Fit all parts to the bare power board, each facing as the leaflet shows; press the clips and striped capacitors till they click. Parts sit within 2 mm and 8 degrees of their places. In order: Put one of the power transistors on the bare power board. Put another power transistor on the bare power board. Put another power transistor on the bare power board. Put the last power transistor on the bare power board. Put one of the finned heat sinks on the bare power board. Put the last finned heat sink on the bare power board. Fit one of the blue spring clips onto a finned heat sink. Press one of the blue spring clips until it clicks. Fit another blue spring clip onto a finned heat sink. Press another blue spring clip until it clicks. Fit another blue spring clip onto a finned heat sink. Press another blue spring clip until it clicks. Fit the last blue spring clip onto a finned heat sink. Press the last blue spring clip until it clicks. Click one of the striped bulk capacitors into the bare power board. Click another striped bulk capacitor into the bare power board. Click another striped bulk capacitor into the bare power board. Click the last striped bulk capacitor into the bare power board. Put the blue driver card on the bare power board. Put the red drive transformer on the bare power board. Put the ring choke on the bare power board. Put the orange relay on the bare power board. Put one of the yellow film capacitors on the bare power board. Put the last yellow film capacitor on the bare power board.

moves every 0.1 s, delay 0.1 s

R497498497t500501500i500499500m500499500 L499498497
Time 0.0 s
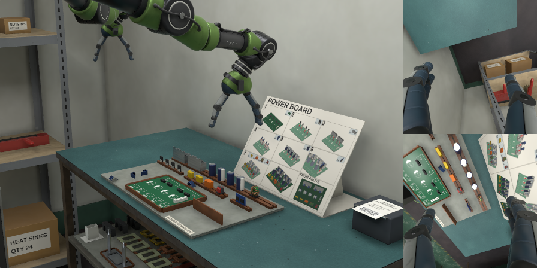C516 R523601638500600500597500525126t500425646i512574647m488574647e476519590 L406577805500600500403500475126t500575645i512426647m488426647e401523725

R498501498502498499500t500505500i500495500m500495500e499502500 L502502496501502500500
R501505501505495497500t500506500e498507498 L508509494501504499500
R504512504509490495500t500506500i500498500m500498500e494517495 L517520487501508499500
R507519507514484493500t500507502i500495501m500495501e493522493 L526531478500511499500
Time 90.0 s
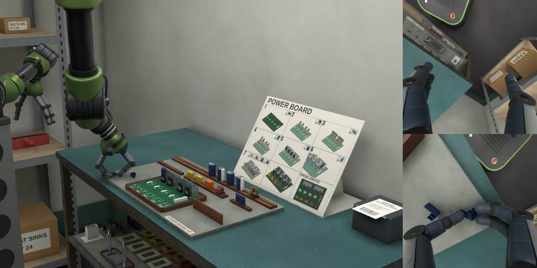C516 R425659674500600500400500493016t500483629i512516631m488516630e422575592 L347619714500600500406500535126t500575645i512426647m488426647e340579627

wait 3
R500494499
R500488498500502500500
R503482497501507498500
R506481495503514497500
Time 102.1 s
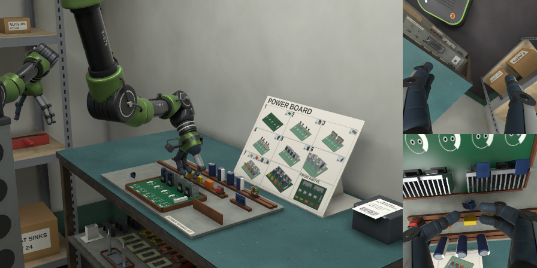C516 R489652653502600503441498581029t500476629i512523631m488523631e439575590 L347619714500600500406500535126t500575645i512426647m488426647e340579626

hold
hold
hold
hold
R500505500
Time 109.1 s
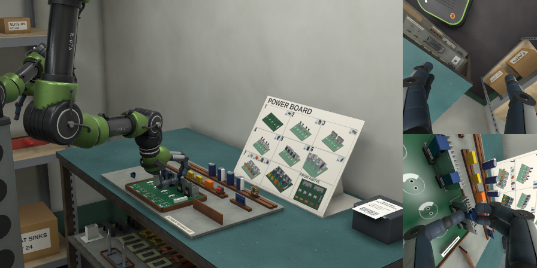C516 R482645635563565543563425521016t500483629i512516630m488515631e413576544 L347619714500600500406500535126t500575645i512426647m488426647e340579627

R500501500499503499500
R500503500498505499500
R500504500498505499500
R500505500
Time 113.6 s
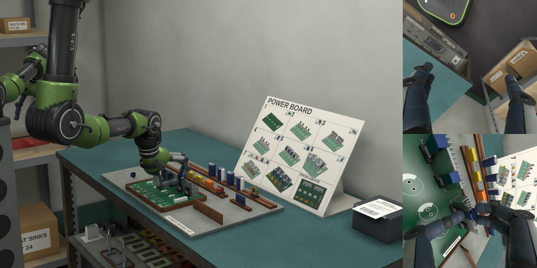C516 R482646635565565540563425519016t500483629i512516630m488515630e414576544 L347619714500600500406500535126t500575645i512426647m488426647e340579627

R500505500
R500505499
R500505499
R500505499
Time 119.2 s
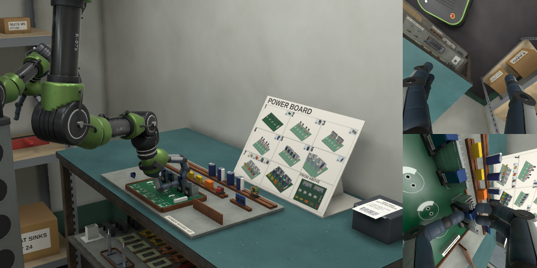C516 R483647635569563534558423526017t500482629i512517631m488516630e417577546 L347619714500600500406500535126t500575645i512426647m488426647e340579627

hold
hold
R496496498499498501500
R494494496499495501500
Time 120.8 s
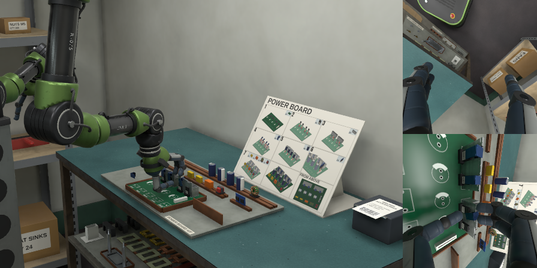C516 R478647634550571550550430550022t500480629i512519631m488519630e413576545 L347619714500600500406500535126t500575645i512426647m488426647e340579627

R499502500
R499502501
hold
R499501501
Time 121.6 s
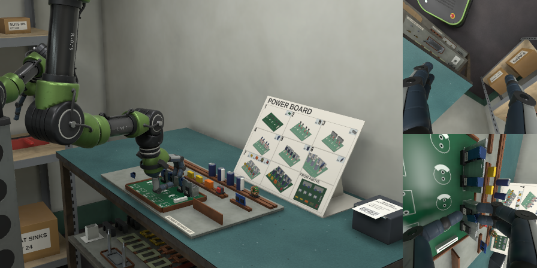C516 R478648635549571550549430551022t500480629i512519631m488520631e414576545 L347619714500600500406500535126t500575645i512426647m488426647e340579627

hold
hold
hold
Rm500498500
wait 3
R499501500
hold
R499502501m500497500
R499502501
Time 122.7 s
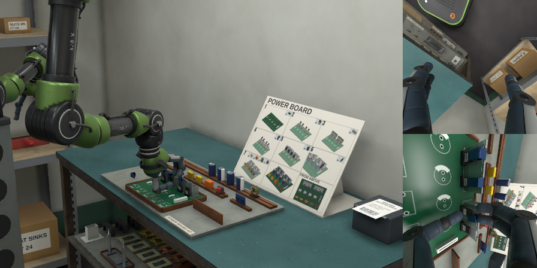C516 R477648635549571550549430551022t500480629i512519631m488520631e414576545 L347619714500600500406500535126t500575645i512426647m488426647e340579627

hold
R498502501
R499502500
Rm500497499
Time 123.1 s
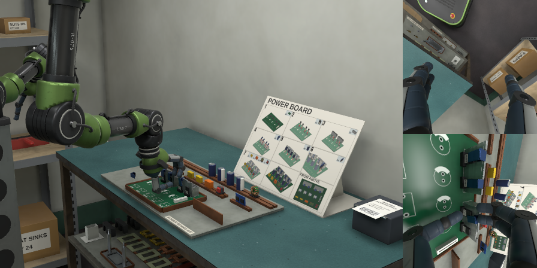C516 R477648636550571550549430551022t500480629i512519631m488520631e414576545 L347619714500600500406500535126t500575645i512426647m488426647e340579627

hold
hold
R500498499
R500495498
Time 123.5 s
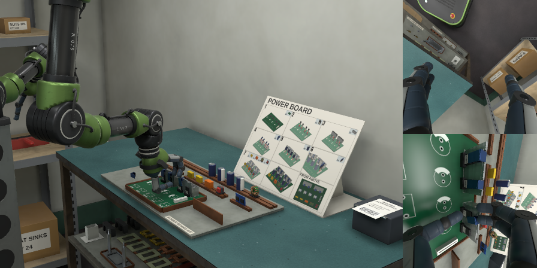C516 R477648636549571550549430551022t500480629i512519631m488519630e414577545 L347619714500600500406500535126t500575645i512426647m488426647e340579627

R502493495
R504494491m500499500
R506496488m500501500
R506499488m500502500
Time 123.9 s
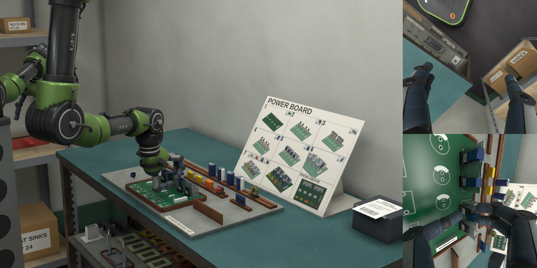C516 R478647635549571550550430551021t500480629i512519631m488517630e414576545 L347619714500600500406500535126t500575645i512426647m488426647e340579627

R505503491
R503505495
R500505498
R499503501
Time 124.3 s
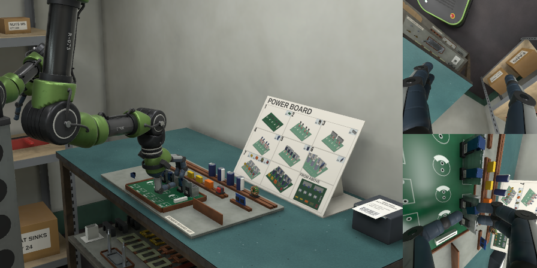C516 R479647632549571550550430551022t500480629i512519631m488519630e412576544 L347619714500600500406500535126t500575645i512426647m488426647e340579627

R497501502
R497501502
hold
R499500501
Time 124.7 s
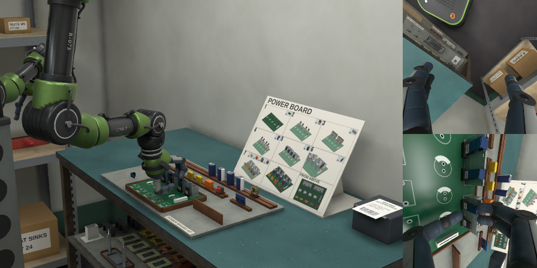C516 R479648632549571550550430551022t500480629i512519631m488519630e412576544 L347619714500600500406500535126t500575645i512426647m488426647e340579627

hold
hold
hold
hold
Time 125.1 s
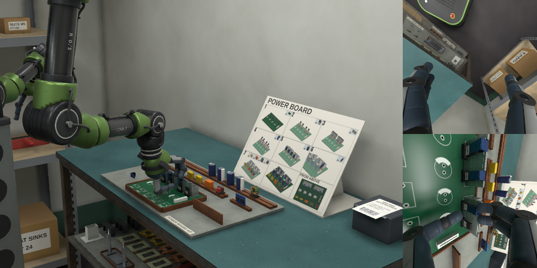C516 R479648633549571550550430551022t500480629i512519631m488519630e413576545 L347619714500600500406500535126t500575645i512426647m488426647e340579627

hold
R499496500
R498494502
R497493505
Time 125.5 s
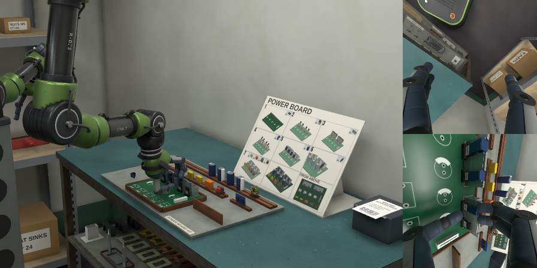C516 R479648633549571550550430551022t500480629i512519631m488519630e413576545 L347619714500600500406500535126t500575645i512426647m488426647e340579627

R496495506
R497496505
hold
hold
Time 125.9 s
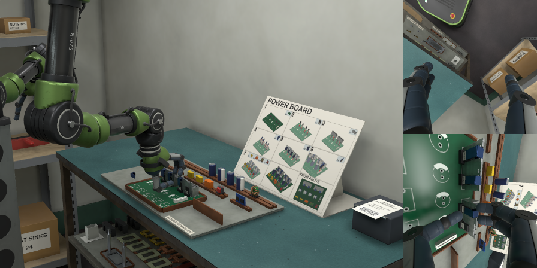C516 R478646634549571550550430551022t500480629i512519631m488519630e413576545 L347619714500600500406500535126t500575645i512426647m488426647e340579627

hold
hold
R499502499
R499504499
R499506500501500500500
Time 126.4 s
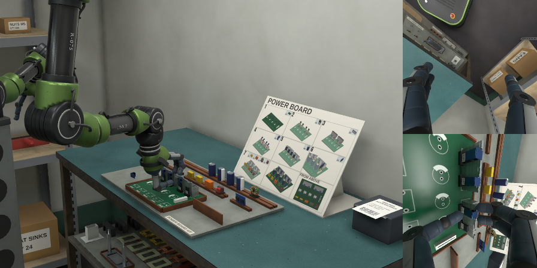C516 R478646635549571550550430551022t500480629i512519631m488519630e414576545 L347619714500600500406500535126t500575645i512426647m488426647e340579627

R500507500
R500507500
R500507499
R499507499m500500501
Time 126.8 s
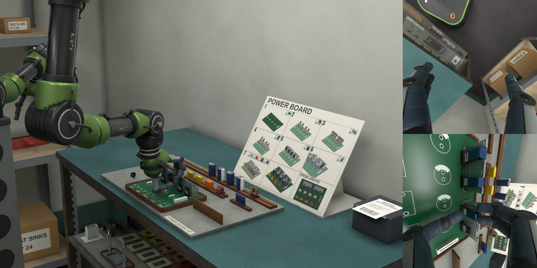C516 R478648635549571551550429550022t500480629i512519631m488519630e414576545 L347619714500600500406500535126t500575645i512426647m488426647e340579627

R499508499
R500510499
R500511499m500497502
hold
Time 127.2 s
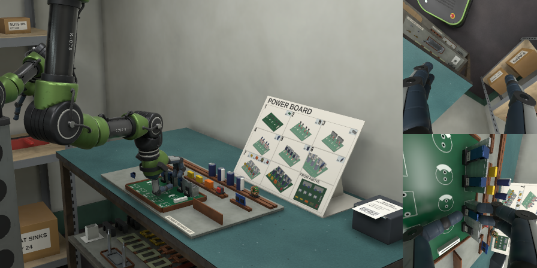C516 R477649635550570551549429550024t500480629i512519631m488523629e414576545 L346619714500600500406500535126t500575645i512426647m488426647e340579627

Rm500494503
hold
Rm500492503
Rm500491503
R501508501m500490503
R501507501m500489503
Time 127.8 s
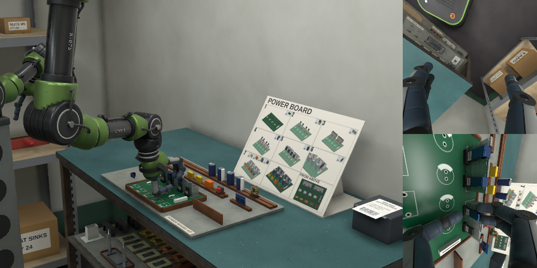C516 R477650635550570551549428550024t500480629i512519631m488524629e414576544 L346619714500600500406500535126t500575645i512426647m488426647e340579627

R500499500m500489503
R499491499m500496502
R496482502497499504500t500502499i500498499m500498500
R491475507496498506500t500501500i500499500m500498499
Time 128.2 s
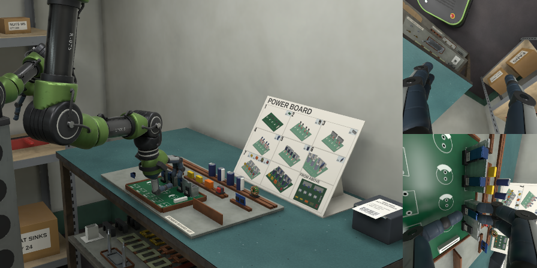C516 R477648634550570551549429550022t500480629i512519631m488519632e413576544 L346619714500600500406500535126t500575645i512426647m488426647e340579627

R482475518494497509500m500499499
R471482529491495512500t500500501i500501501
R460494542488493517500
R452504553485491522500
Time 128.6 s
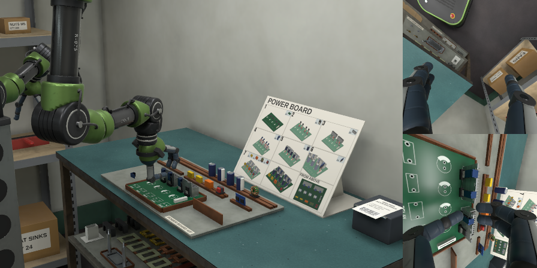C516 R471642640541578547554438557021t500481629i512518631m488519631e417577547 L347618714500600500406500535126t500575645i512426647m488426647e340579627

R446511561484490526500
R444514564483489528500
R446515561484489527500
R450514556486489524500
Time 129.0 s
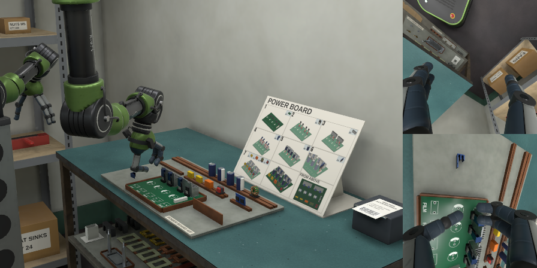C516 R454645659514593535560464571021t500481630i512519631m488518631e427579567 L347619714500600500406500535126t500575645i512426647m488426647e340579627

R457513546490491520500
R465513536493493516500
R476513524495496511500
R486513514497498507500
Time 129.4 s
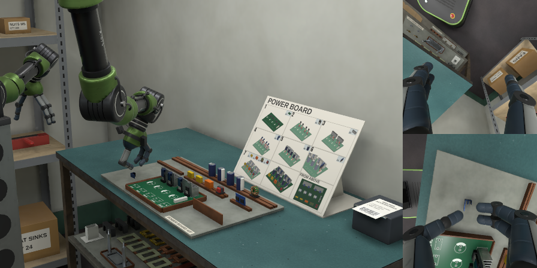C516 R441650673491597524558485580021t500481630i512519631m488518631e433576590 L347619715500600500406500535126t500575645i512426647m488426647e340579627

R493510506
hold
R499502499
hold
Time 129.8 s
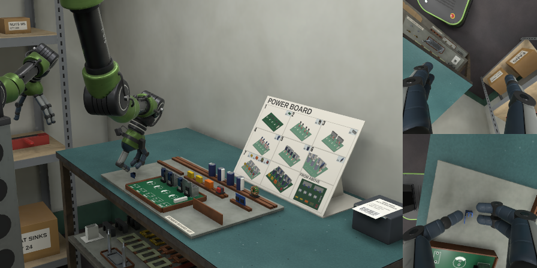C516 R438653676487597522558489581021t500481630i512519631m488518631e435574597 L347619714500600500406500535126t500575645i512426647m488426647e340579626

hold
R500505498
R500511498
R500514498
R500514499
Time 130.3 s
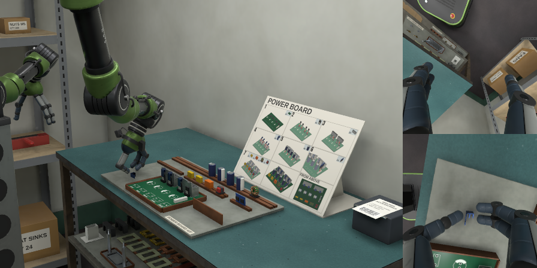C516 R438655675487597522558489581021t500481630i512519631m488518631e435573597 L347619714500600500406500535126t500575645i512426647m488426647e340579627

R500509499501499500500
R500505499
hold
R500500499500500500500t500504500i500495500m500496500
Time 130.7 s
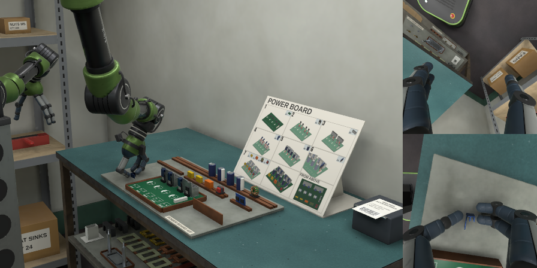C516 R438658675487596523558489581021t500481630i512519631m488518631e435573598 L347619714500600500406500535126t500575645i512426647m488426647e340579627

Rt500505500m500495500
R500500499t500505500i500494500m500495500
Rt500505500i500494500m500495500
Rt500505500i500494500m500495500
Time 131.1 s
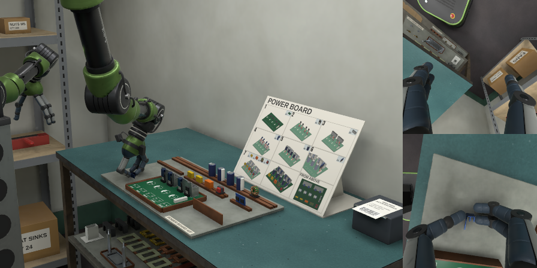C516 R438658675487597522558489581011t500485630i512514631m488514631e435573599 L347619714500600500406500535126t500575645i512426647m488426647e340579626

Rt500500499i500494500m500499500
Rt500499499i500494499m500500499
Rt500502499i500499499m500498499
Rt500505499i500499499m500497499
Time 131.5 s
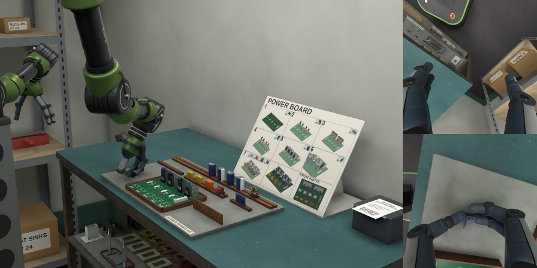C516 R438658675487597522558489581007t500486629i512507631m488513631e435573599 L347619714500600500406500535126t500575645i512426647m488426647e340579627

Ri500500499
Rm500496498
hold
hold
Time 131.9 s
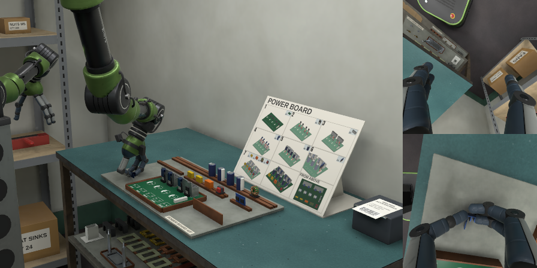C516 R438658675487597522558489581005t500488630i512507630m488514631e435573599 L347619714500600500406500535126t500575645i512426647m488426647e340579627

R500494499501501500500m500496498
R500490499503503499500
R499487499508507499500
R498488499514512498500
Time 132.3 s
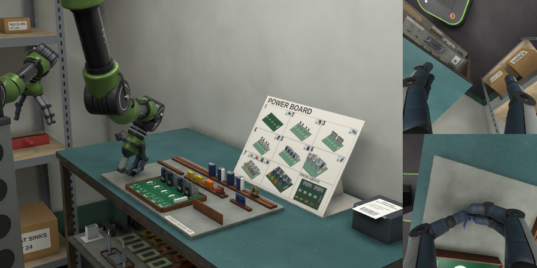C516 R438657676487596524559488580005t500488630i512507630m488513631e435573597 L347619715500600500406500535126t500575645i512426647m488426647e340579627

R495491499522518498500
R494491500528523499500
R492492501533527501500
R492492502537528503500
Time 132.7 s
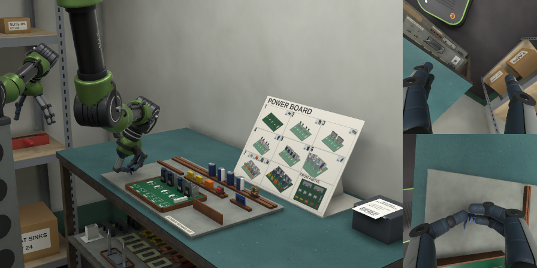C516 R437654677496588547572470562005t500488630i512507630m488514631e431578583 L347619714500600500406500535126t500575645i512426647m488426647e340579626

R492492503540527505500
R492493503541524507500
R492493503541521509500
R493494503541519510500
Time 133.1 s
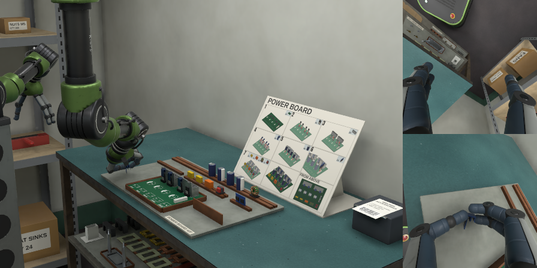C516 R434651679509562578587457524005t500488630i512507630m488514631e426579563 L347619714500600500406500535126t500575645i512426647m488426647e340579627

R495497502537516510500
R497499501533513510500
R498502501529510509500
R499503501525508507500
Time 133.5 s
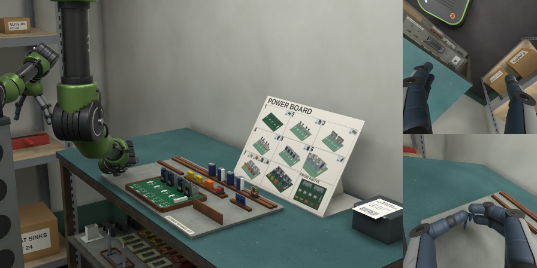C516 R432649681517530594593465494005t500488630i512507630m488514631e425579556 L347619714500600500406500535126t500575645i512426647m488426647e340579627

R500506501519506505500
R501509500513504503500
R501510500
R500508500
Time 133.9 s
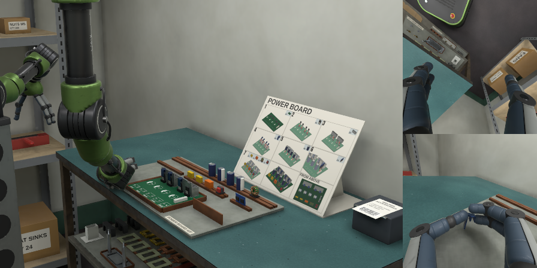C516 R432651681522512597594473482005t500488630i512507630m488514631e426579562 L347619714500600500406500535126t500575645i512426647m488426647e340579627

R499505498
R499503496
R499502494
R499502493
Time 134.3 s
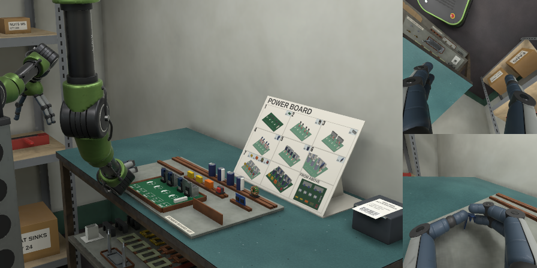C516 R432653681522510597594473481005t500488630i512507630m488514631e427579565 L347619714500600500406500535126t500575645i512426647m488426647e340579627

R499502494
hold
hold
hold
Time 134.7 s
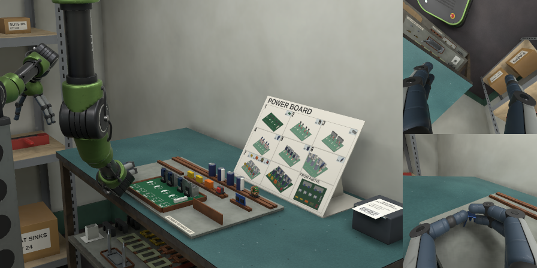C516 R431653680522510597594473481004t500489630i512507630m488514631e427579565 L347619714500600500406500535126t500575645i512426647m488426647e340579627

Rt500501499
Rm500499500
Rt500499500i500501500m500501500
Rt500498500i500502500m500502500
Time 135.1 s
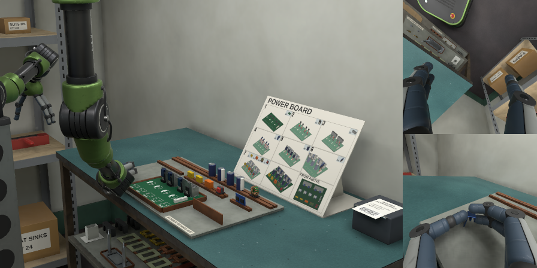C516 R431653680522510597594473481005t500488629i512507630m488514632e427579565 L347619714500600500406500535126t500575645i512426647m488426647e340579627

Rt500496500i500504500m500503499
Rt500495500i500505500m500504499
Rt500492500i500511500m500507499
Ri500510501m500504500
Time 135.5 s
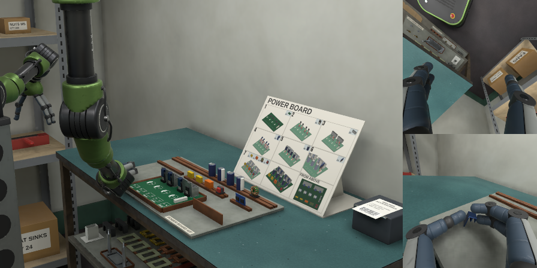C516 R431654680522510597594473481013t500484629i512511630m488518631e427579565 L347619714500600500406500535126t500575645i512426647m488426647e340579627

Rt500496500m500501500
hold
R499498497
R498494491
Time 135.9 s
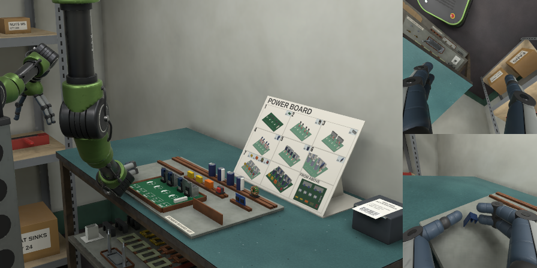C516 R431653680522510597594473481024t500479630i512519630m488520631e427579565 L347619714500600500406500535126t500575645i512426647m488426647e340579627

R497491487499500501500
R497490488494500503500
R498492491488500505500
R500494496480500508500
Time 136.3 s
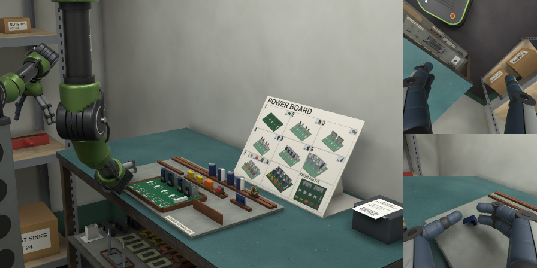C516 R431651677522514597595474482024t500479630i512519631m488520631e426579559 L347619714500600500406500535126t500575645i512426647m488426647e340579627

R502495499475501510500t500497500i500503500m500503500
R504496502470502512500
R505497502467503512500i500503500
R505498503463504513500
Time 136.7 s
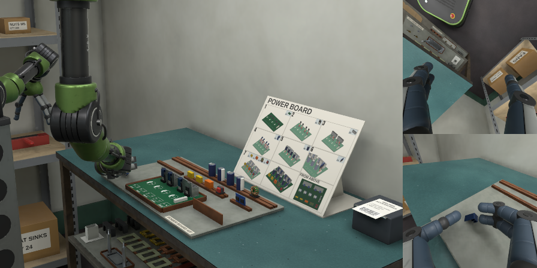C516 R430650677519541589598481488028t500477630i512522631m488522631e424579553 L347619714500600500406500535126t500575645i512426647m488426647e340579627

R506500503459505514500
R506500503456506514500
R507501502454507514500
R507500502454507513500
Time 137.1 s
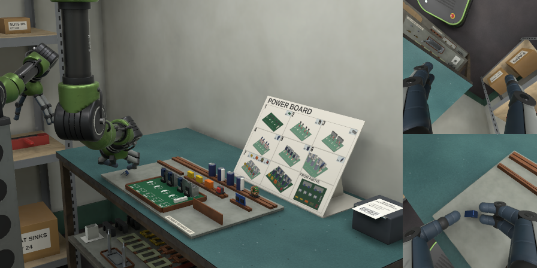C516 R431651678513576564599491490030t500476630i512523631m488523631e425579559 L347619714500600500406500535126t500575645i512426647m488426647e340579627

R506501503455507512500
R504501503459507511500
R503501503465506509500
R501501501473505507500
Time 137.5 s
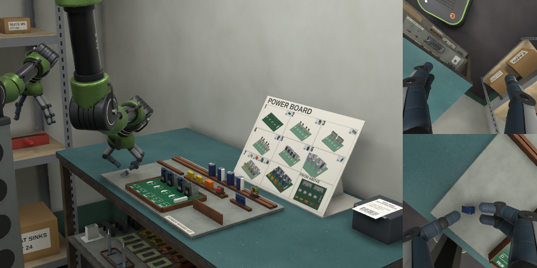C516 R433653678505598522599499485030t500476630i512523631m488523631e429578578 L347619715500600500406500535126t500575645i512426647m488426647e340579627

R501503500481503504500
R500504499
R500504499495500501500
R499502499498500501500
